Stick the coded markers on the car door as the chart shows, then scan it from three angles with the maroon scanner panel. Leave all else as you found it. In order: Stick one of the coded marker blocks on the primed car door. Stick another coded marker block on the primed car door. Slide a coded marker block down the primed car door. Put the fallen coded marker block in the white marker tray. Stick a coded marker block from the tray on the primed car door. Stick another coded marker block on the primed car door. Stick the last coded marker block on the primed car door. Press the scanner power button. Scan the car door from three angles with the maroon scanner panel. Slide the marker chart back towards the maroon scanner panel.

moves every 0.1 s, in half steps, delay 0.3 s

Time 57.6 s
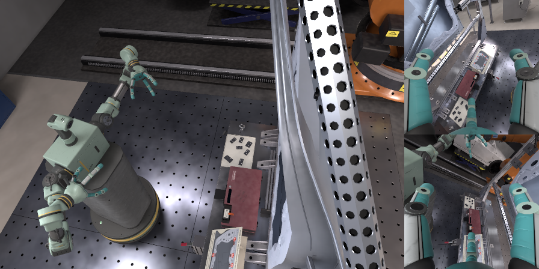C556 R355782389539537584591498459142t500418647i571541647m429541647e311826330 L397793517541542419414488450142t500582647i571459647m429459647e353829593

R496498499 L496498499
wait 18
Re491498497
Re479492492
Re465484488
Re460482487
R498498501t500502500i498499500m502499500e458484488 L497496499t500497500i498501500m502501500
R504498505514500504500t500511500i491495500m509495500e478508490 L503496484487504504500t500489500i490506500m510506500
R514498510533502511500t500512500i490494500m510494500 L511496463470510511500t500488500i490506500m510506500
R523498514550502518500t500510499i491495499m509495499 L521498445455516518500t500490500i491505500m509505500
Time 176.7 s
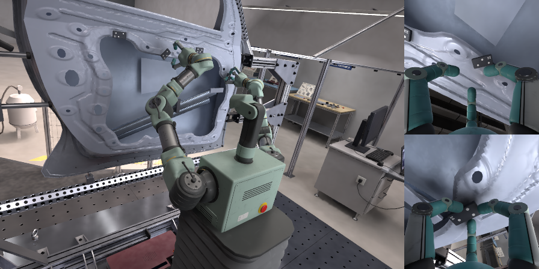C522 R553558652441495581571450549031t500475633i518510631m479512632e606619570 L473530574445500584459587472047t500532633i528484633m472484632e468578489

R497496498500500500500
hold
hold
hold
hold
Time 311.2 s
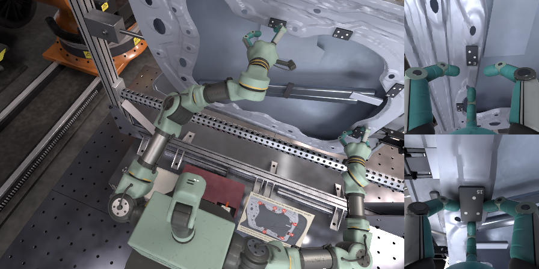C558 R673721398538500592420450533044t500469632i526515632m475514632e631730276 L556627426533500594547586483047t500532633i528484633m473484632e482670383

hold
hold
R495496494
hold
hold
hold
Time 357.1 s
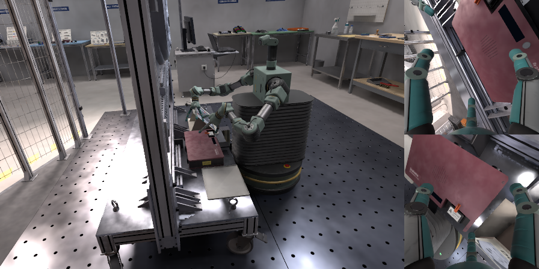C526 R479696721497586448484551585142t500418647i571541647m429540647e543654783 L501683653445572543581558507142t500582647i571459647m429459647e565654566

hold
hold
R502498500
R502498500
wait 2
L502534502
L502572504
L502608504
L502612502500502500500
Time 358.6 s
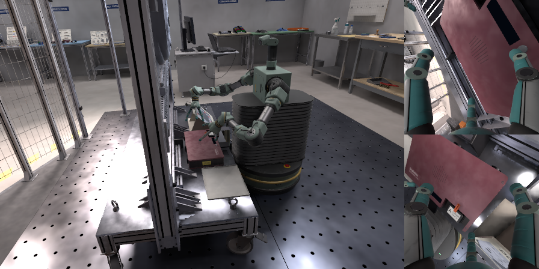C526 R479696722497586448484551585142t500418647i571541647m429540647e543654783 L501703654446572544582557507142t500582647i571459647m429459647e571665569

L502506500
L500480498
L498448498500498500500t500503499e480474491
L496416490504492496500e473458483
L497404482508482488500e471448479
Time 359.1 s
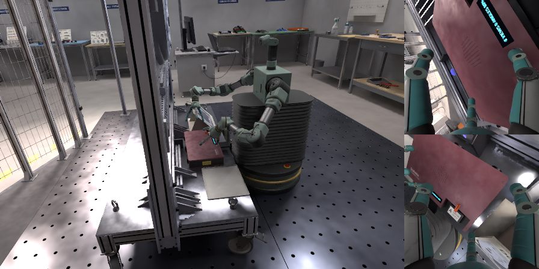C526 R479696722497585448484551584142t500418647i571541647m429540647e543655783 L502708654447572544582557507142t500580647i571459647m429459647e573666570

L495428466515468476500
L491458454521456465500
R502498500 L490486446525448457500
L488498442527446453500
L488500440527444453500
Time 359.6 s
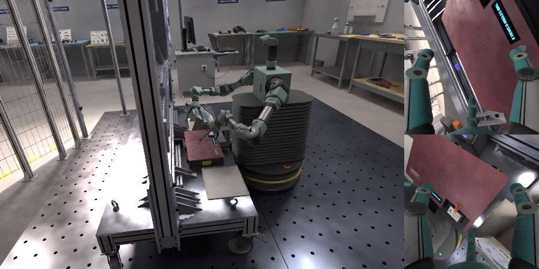C526 R479696722497585448484551584142t500418647i571541647m429540647e543654783 L501695651447574542584551516142t500582646i571459647m429459647e568659567

L488500440527444453500
L488500440525444453500
R502498500 L488500440525446453500
L488502440525446453500
L488502440527444453500
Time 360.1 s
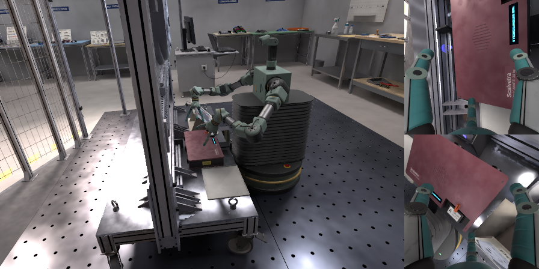C526 R479696722497585448484551584142t500418647i571541647m429540647e543654783 L498694639457582538582517555142t500582646i571459647m429459647e568654563

L488502440527444453500
L488502440527444455500
L488500440527444455500
R502498502 L488502438525444455500
L488502438525444453500
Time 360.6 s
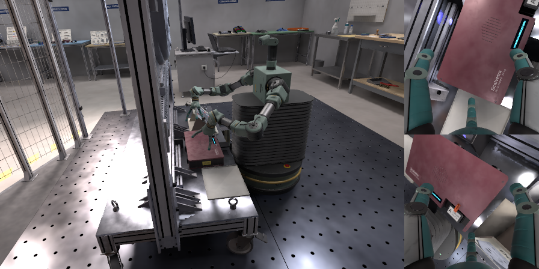C526 R479696722497585448484551584142t500418647i571541647m429540647e543655783 L496695627471587540553479582142t500582646i571459647m429459647e568648559

L488502442525448455500
R502496500 L491500460519464469500
L497498480510480484500
hold
hold
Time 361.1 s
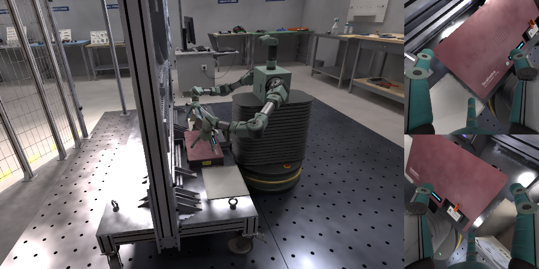C526 R479696722497585448484551584142t500418647i571541647m429540647e544655783 L493696614482586548506453588142t500582646i571459647m429459647e568644557

hold
R519472479508504514500
R535452459517510529500
R551454458525514543500e533510531
R557480472527516549500
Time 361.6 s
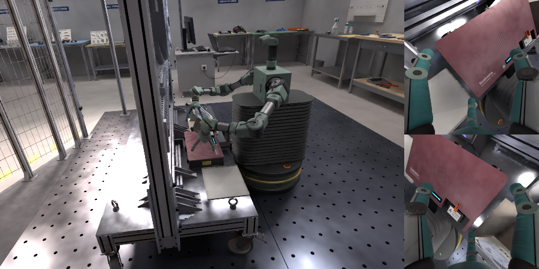C526 R479696722497585448484551584142t500418647i571541647m429540647e544654783 L493696612484585550495449586142t500582646i571459647m429459647e568644557

R558510492527516549500
R560526500527516549500e560554514 L500498500
R558532502525516547500e579598480
R556534504525516545500e593626453
R552534508525516545500e610636433
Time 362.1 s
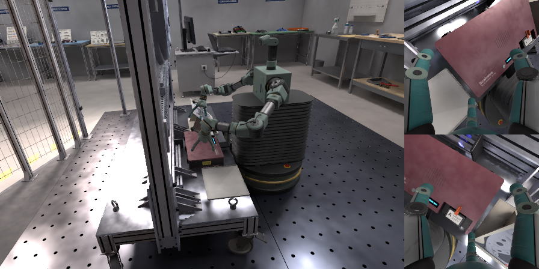C526 R488692717467587465480530593142t500418647i571541647m429540647e553659790 L493696612484585550495449586142t500582646i571459647m429459647e568644557

R548536511527518545500e620624430
R532542513523514539500e612598437
R512548512517512529500e590570449
R486550514512506516500e557544462
R468550513e531530467
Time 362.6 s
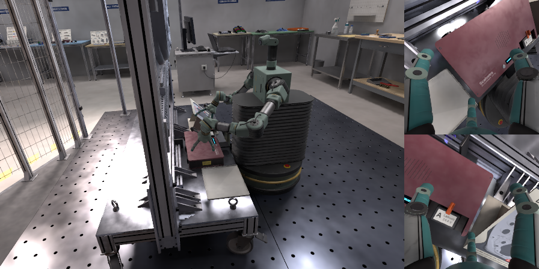C526 R497698718440578482484510598142t500418647i571541647m429540647e570679782 L493696612484585550495449586142t500582646i571459647m429459647e568644557

R466536513e517520475
R477520517e512512486
R491506522e514506496
R497500524e516504500 L502496500
R497498524e514504500
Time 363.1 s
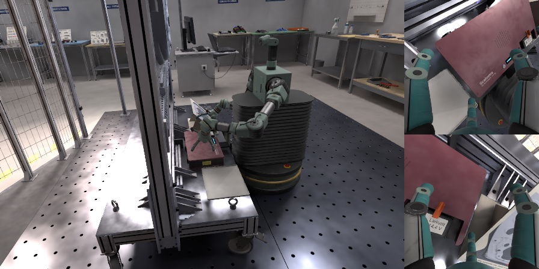C526 R495708721430570492488500599142t500418647i571541647m429540647e582690773 L493696612484585550495449586142t500582646i571459647m429459647e568644557

R497498522m500501500e514504498
R499498518e510504498
Re506502498
Rm500501499
hold
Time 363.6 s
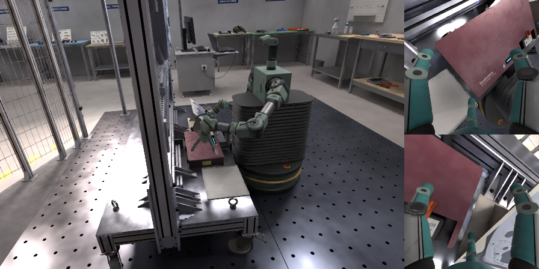C526 R493709725429570492488500599142t500418647i571541647m429540647e585691773 L493696612484585550495449586142t500582646i571459647m429459647e568644557

hold
R500498514500502502500m499502499
R497498528
R495496548
R494496560
R494498568m499501500e508468560
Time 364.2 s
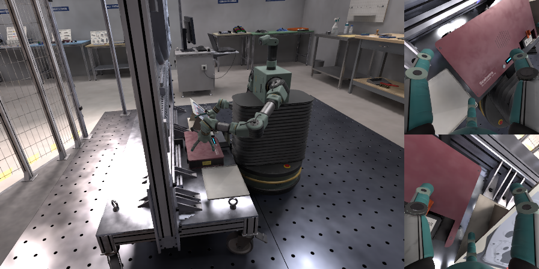C526 R493709726429570492489500599142t500418647i571541647m430540646e586691773 L493696611484585550495449586142t500582646i571459647m429459647e568644557

R492498572
R492498574
R492496576
R494496574m501500501
R494496572
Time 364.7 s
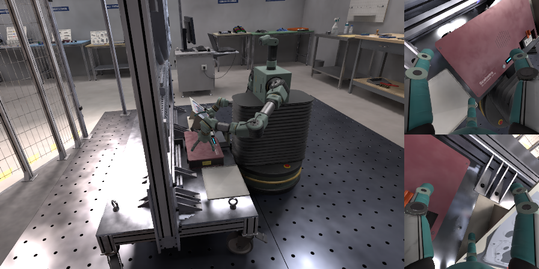C526 R492709738429570493489500599142t500418647i571541647m428542646e589686782 L493696612484585550495449586142t500582646i571459647m429459647e568644557

R494498564
R494498560e509464542
R495498548
R497498538i499501500
R499498522
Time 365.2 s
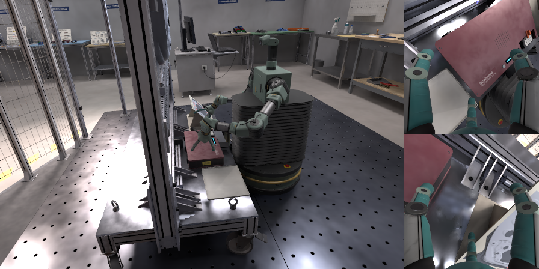C526 R490709753429570493489500599142t500418647i571541647m429541647e592679793 L493696612484585550495449586142t500582646i571459647m429459647e568644557

R502496506
R511490478
R518482451498500498500
R514476430492496488500m500499500
R500472424485492476500
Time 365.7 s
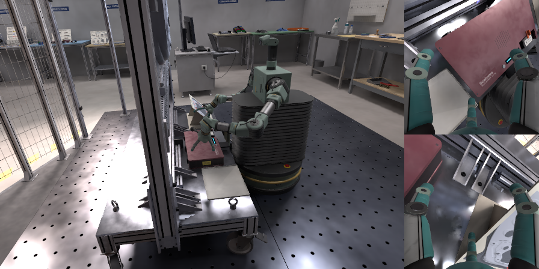C526 R489709760429570492489500599142t500418647i571541647m429541647e593674798 L493696612484585550495449586142t500582646i571459647m429459647e568644557

R482470425477486463500
R470470427473484453500
R464468429470482447500
R462466429470482445500
R462466427468480445500
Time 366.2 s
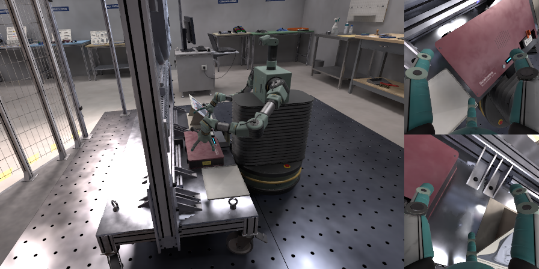C526 R490705748437576485486508599142t500418647i570541647m429541647e585675794 L493696612484585550495449586142t500582646i571459647m429459647e568644557

R462466427468480447500
R462468427468480447500
R464470431470482449500
R474476449479486463500
hold
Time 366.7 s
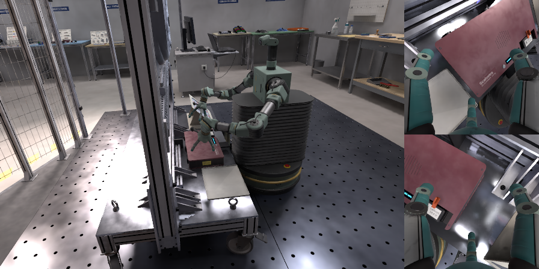C526 R483699730476588459482538591142t500418647i570541647m429541647e554664786 L493696612484585550495449586142t500582646i571459647m429459647e568644557

R498492492496498494500
hold
hold
hold
R502538502 L500540498500502498500
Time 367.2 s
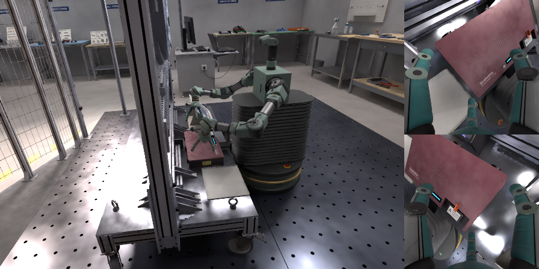C526 R479696722497585448484551585142t500418647i570541647m429541647e544660779 L493696612484585550495449586142t500582646i571459647m429459647e568644557

R504580502 L498580496
R506616500e523558461 L498616498500502496500
R502622498500502498500 L498622502500500496500
R502612496500502496500 L500612504
R502598496 L500598504500500496500
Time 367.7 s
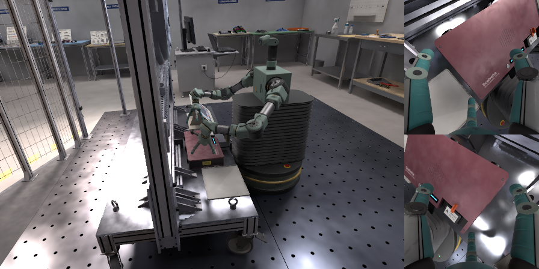C526 R479704722498585448485551584142t500418647i570541647m429541647e545662778 L493704611486585550495449586142t500582646i571459647m429459647e568646558

R502576494502498496500 L500574506498502496500
R504554488502494498500 L500554512500504496500
R505530480498486498500 L501530522502514500500
R509512474494478500500 L503514528504522502500
R511502466492472504500 L503502534506528504500
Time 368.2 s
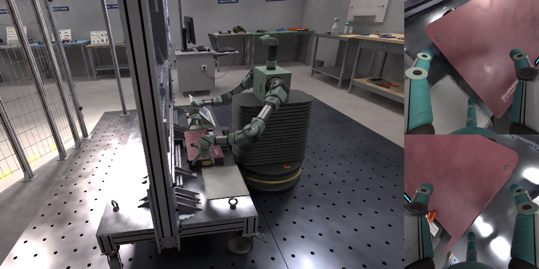C526 R480725722500585448486552584142t500418647i570541647m429541647e548671770 L492725612489585551494448585142t500582646i571459647m429459647e566657567

R511498464492470506500 L503498538508530506500
R511498460490468508500 L503498544510532508500i499505501
R509494458486470508500i500487504 L501496546512532510500i498511503
R509490462484474512500i500481505 L503490542514528514500t500499500i499518505
R509484466479480517500i501474507 L503482536515522522500i500525508
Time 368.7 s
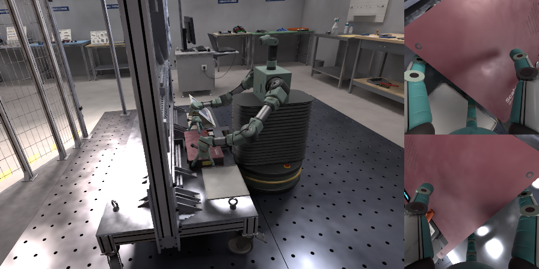C526 R481728718506584446473553580142t500418647i571554643m429541647e546671765 L493728616494584553506447585142t500582646i571445643m429459647e563659571

R509478470477482527500i502468508 L503476532515518530500i501531509
R511470472477482537500i503464509 L503468532515518540500i500534510
R511462472477480547500i503461509 L503460532512522550500i501538509
R511458472476478557500i504458508m501500500e562544508 L505458534510524560500i502540509
R513458470476476565500i507456507e570550500 L507458534506526568500i504543508
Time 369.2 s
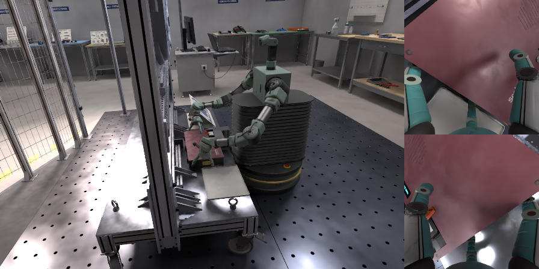C526 R482727717501581441463555575142t500417647i566564640m429541647e549674767 L494728617488581557518446582142t500581646i567436640m429460647e567661570

R515456468478474569500i509454506e576552492 L509456536504526572500i506545507
R517456467480474569500i511452505m499500500 L511456538504526572500i508548506
R517460465482474565500i514450504 L511458540502526568500i510550505m500498499
R513470462487476548500i516448502 L507468540502524550500i512552504m500499499
R509478460491476530500i518447501 Li513552504
